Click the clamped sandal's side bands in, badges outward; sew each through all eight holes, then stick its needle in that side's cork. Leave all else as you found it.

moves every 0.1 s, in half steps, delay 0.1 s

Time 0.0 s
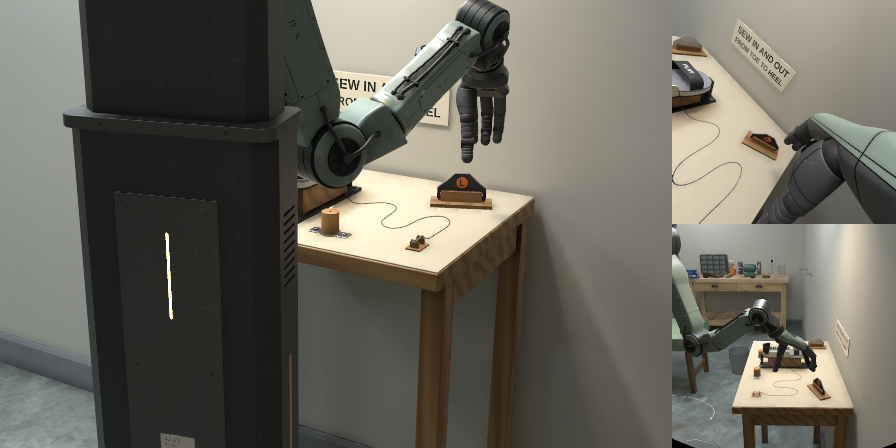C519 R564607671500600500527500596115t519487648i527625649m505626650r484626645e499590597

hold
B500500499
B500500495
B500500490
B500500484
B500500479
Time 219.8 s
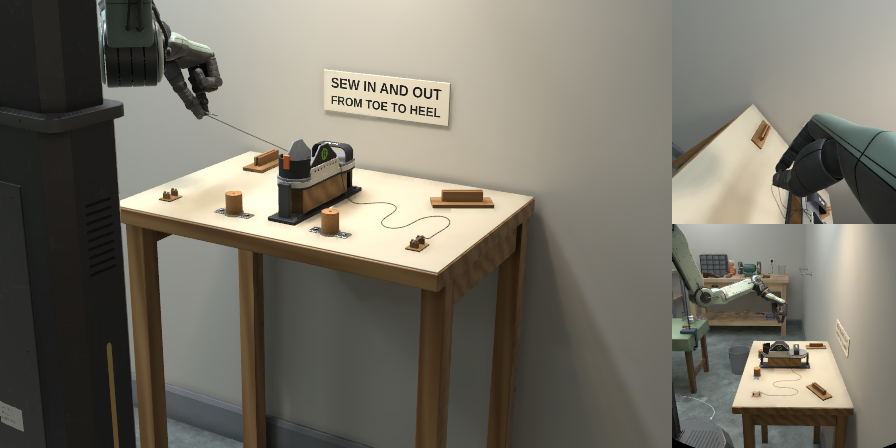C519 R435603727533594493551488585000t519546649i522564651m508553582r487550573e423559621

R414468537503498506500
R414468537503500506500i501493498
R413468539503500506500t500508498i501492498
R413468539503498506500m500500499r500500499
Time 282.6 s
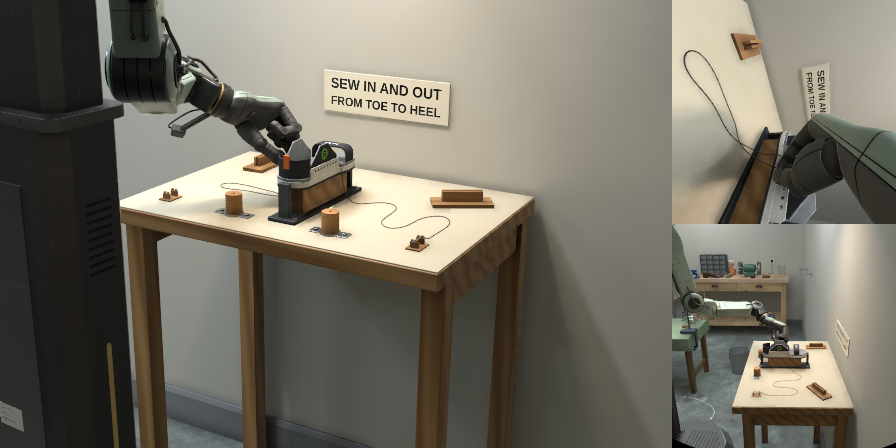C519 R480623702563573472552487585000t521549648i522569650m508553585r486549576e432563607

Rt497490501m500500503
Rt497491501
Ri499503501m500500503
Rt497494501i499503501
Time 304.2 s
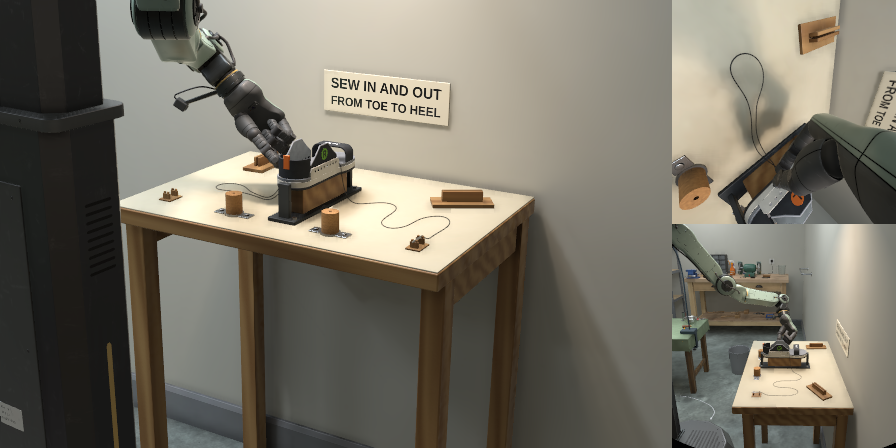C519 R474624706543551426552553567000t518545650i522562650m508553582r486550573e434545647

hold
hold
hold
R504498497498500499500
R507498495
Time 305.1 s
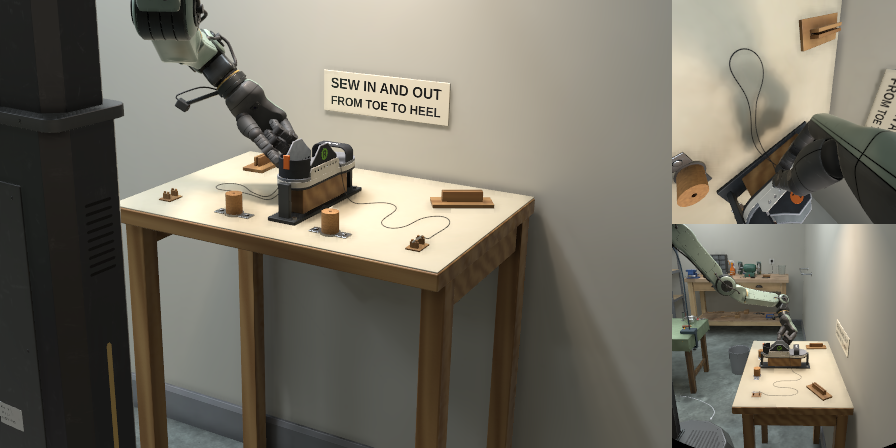C519 R475624705543550425553553566000t518544650i523561650m508553582r486550573e434545647

R505500496
Rt501511497i501494498
Ri501493498r500500499
R500500500t501512497m500500499
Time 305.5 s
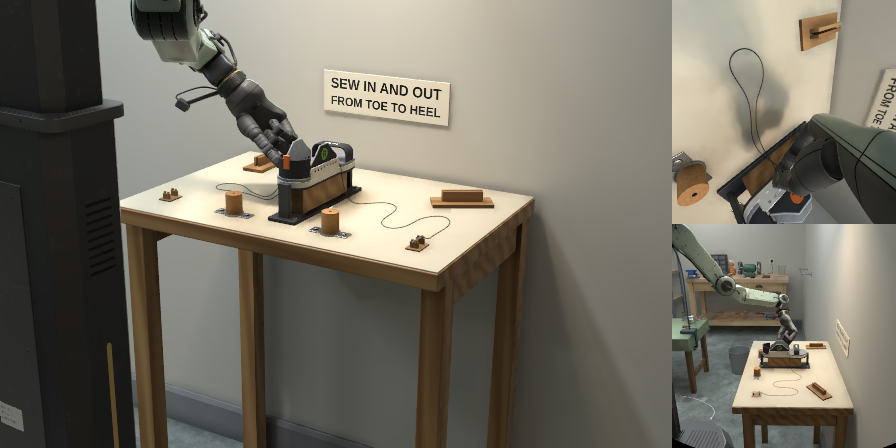C519 R475624705543550425553553566000t518544650i523561650m508553582r486550573e434545647

R496500503501502498500
R496500503503504495500t502512497r500500499
R499500502502506492500t502510498i501493498
R499500502503508490500
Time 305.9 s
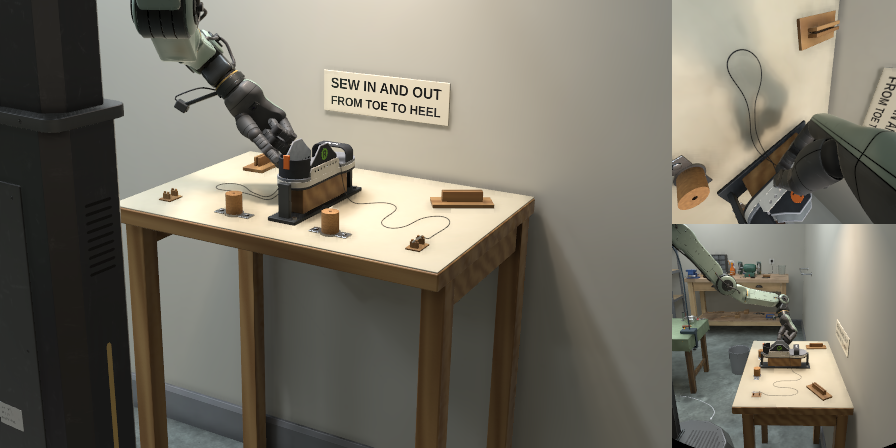C519 R474624705543550425555552566000t517546650i522562650m508553581r486550572e434545648

R499500502504510489500m500500501r500500501
R500500500505510487500
R500500500504510489500
R502500501501506494500
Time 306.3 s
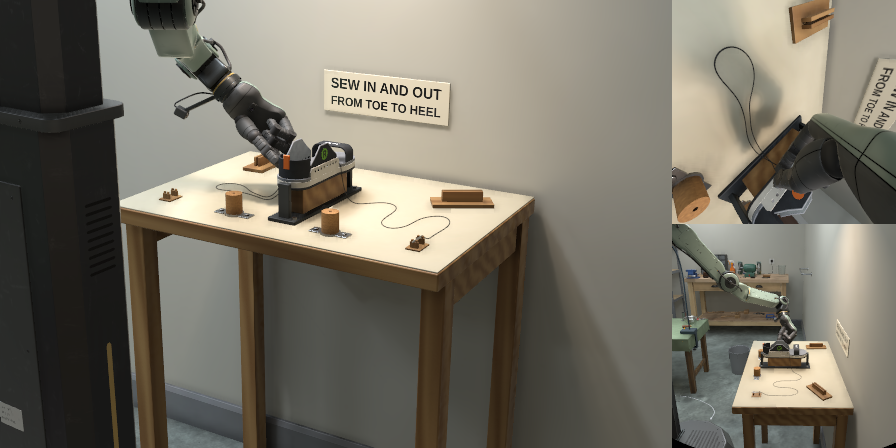C519 R474624705542549423564545563000t517545650i522562650m508553581r486550572e433542652

hold
hold
hold
hold
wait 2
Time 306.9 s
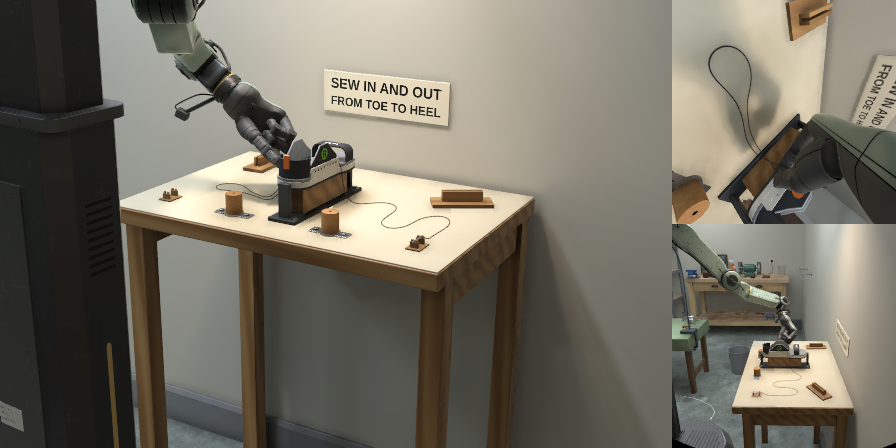C519 R474624705541548422567542561000t517545650i522562650m508553582r486550573e432539654

R497498501
hold
R497498501
R498496499
hold
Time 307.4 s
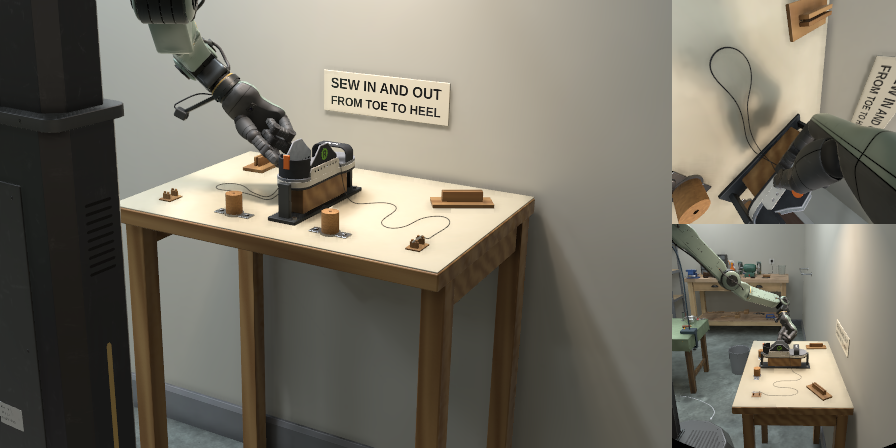C519 R474623705541548422566542561000t517545650i522562650m508553582r486550573e432540654

hold
hold
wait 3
R501500498
R505500496
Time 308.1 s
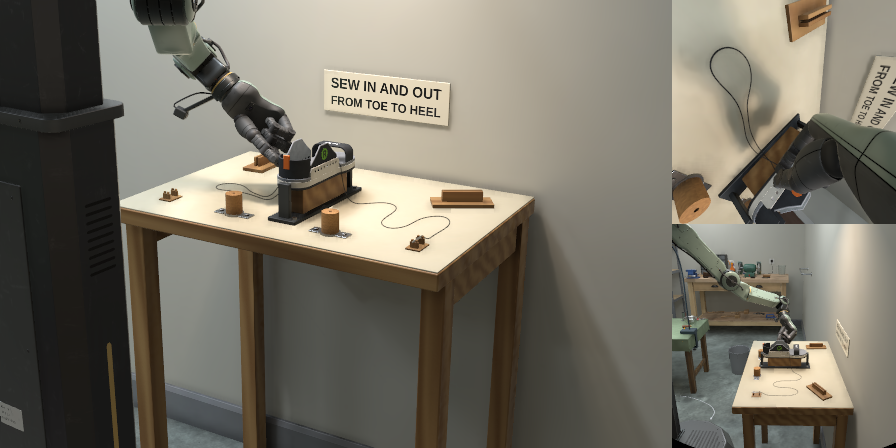C519 R474623705541548422566543561000t517545650i522562650m508553582r486550573e432540654

R506500494
R505500496
hold
hold
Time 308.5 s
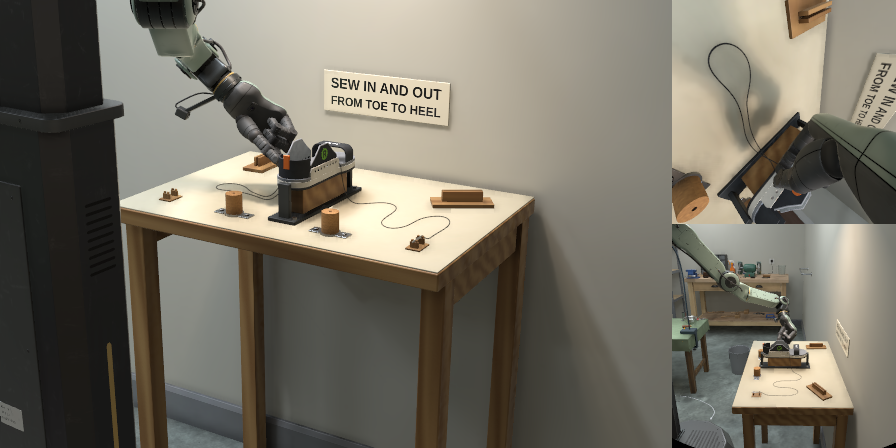C519 R474623704541548422566542561000t517545651i522562650m508553582r486550573e433541652

hold
R500500500
hold
R504500497505500496500
R505500496509500487500
R506500494513500484500
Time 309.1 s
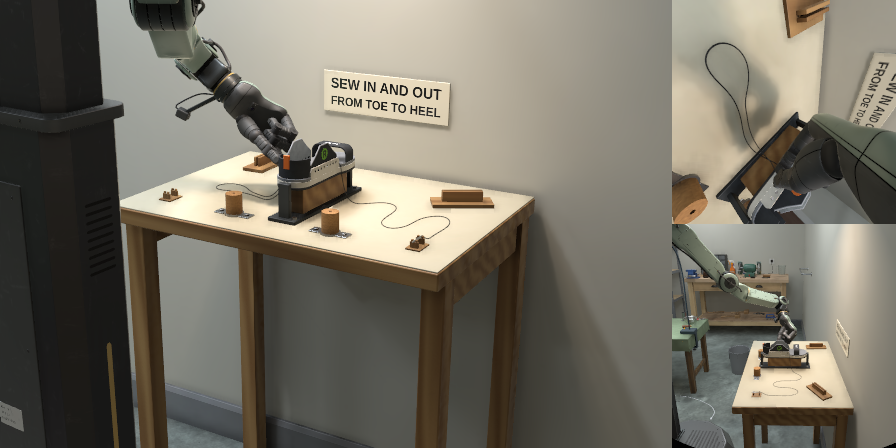C519 R475623704542549424568539562000t517545651i522562650m508553582r486550573e433542651

R503498495515498485500
R503498495516498484500
R503498495516496484500
R501500494515496485500
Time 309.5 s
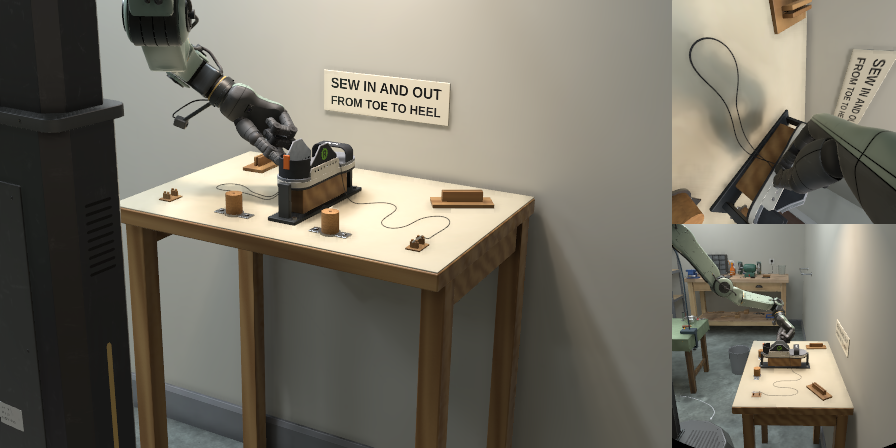C519 R476623704549552430571523567000t517545651i522562650m508553582r486550573e431547644

R501500494515496485500
R503500495516496484500
R501500494518496485500
R500500496517496486500
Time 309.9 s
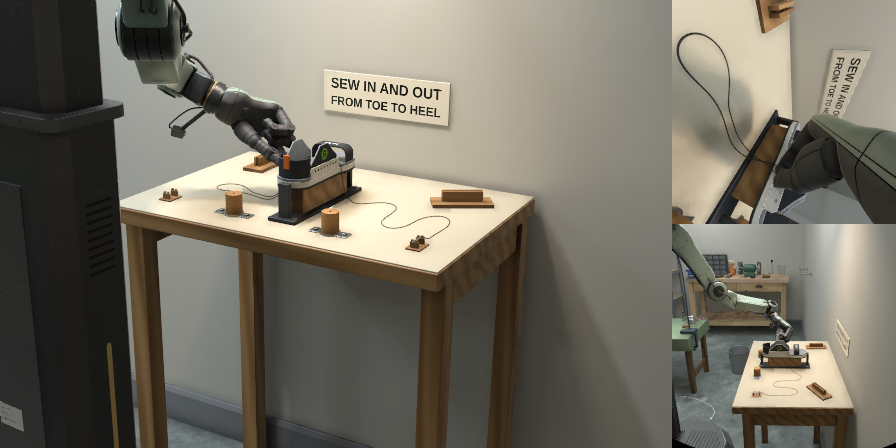C519 R477623703556554437570509570000t517545651i522562650m508553582r486550573e429552637

R500500496515496485500
R503500495510498485500
R505500496505498487500
R504502497500498491500
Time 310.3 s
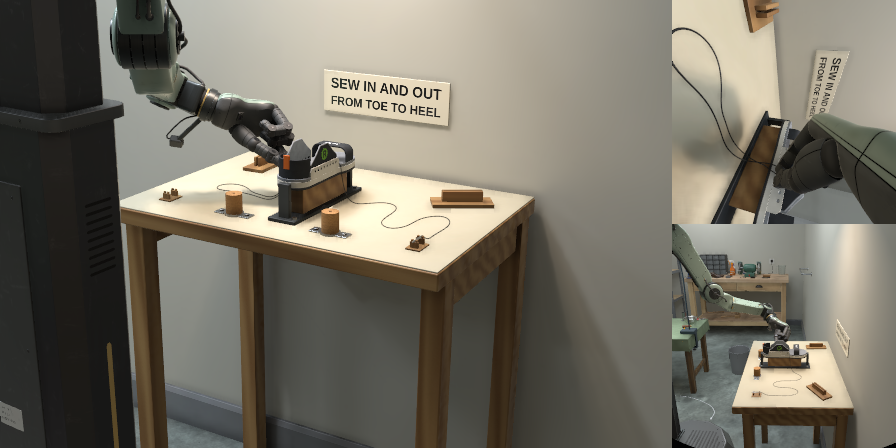C519 R478623702564554445569492572000t517545651i522562650m508553582r486550573e428554632

hold
hold
hold
hold
hold
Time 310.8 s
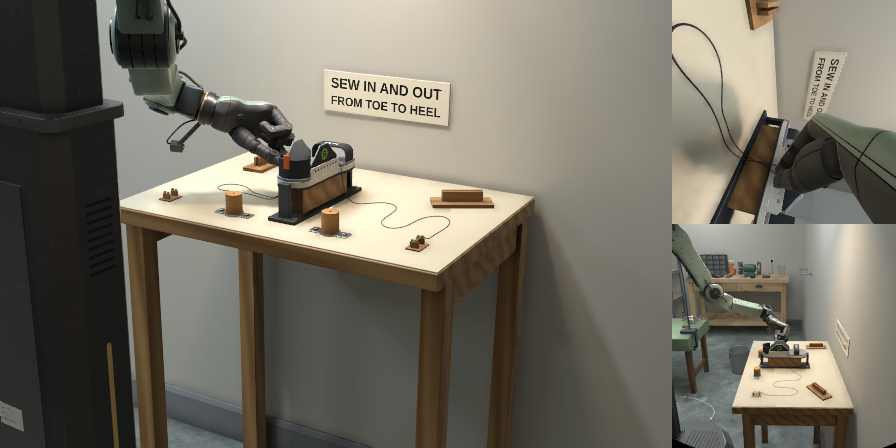C519 R478623702566552446568490573000t517545651i522562650m508553582r486550573e428554632

hold
R501498498
R503498499
R503500499
hold
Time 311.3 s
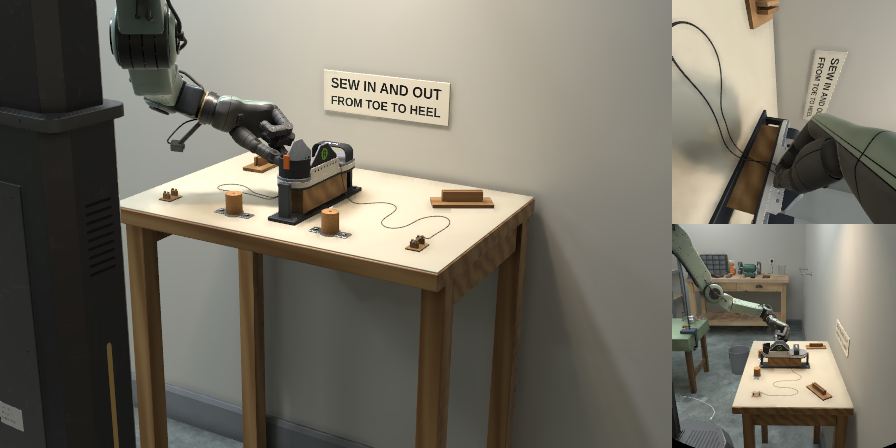C519 R478623702566552446568490573000t517545651i522562650m508553582r486550573e428554632

hold
Rt503509497
Rt503506498i501497499m500500502r500499502
Rt502500498i499505500m500499505r500499505
Rt502496498i499511500m500500507r500499506
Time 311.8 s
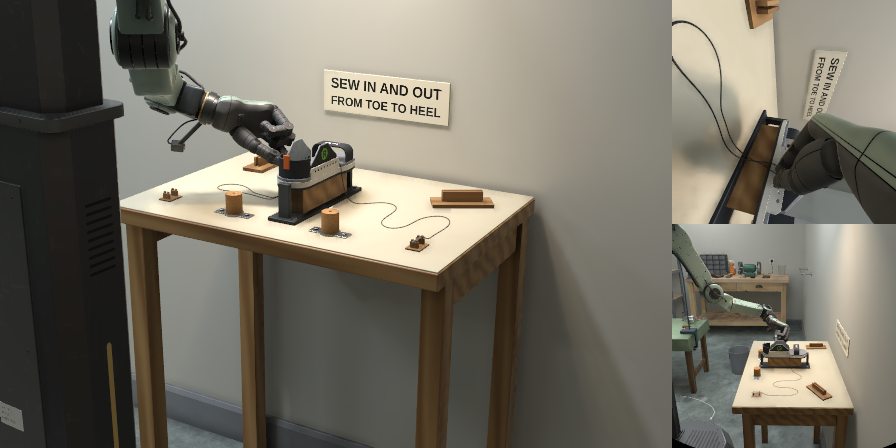C519 R478623702566552446568490573000t517545650i522562650m508553582r486550573e428554632

Ri498513501m500500506r500499505
Rt501496499i498513500
Rt500498500i499504499
hold
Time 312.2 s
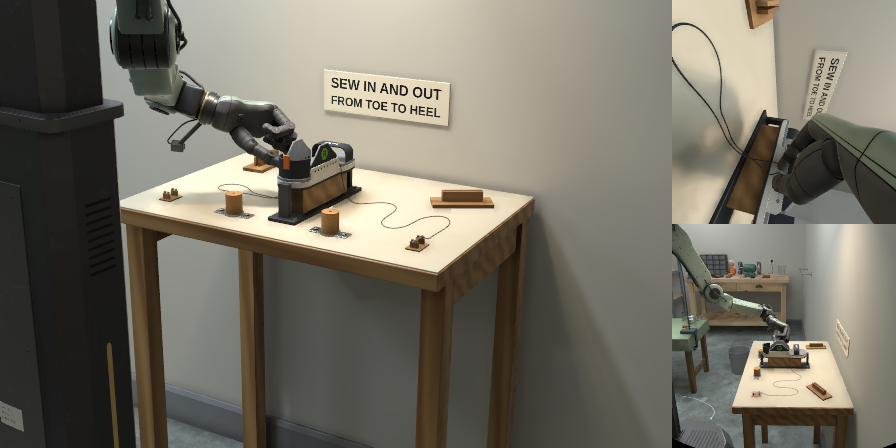C519 R478623702566552446568490573001t519542648i521570650m508553589r486548579e428554632

hold
Ri500499500
hold
hold
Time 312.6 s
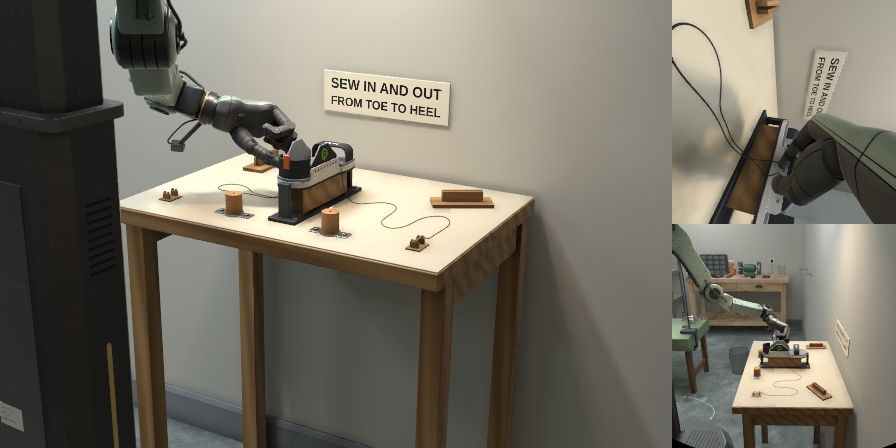C519 R478623702566552446568490573003t519540648i521573650m508553590r486548580e428554632

hold
R498498499502500501500
R493488505504500505500
R488480509508498511500
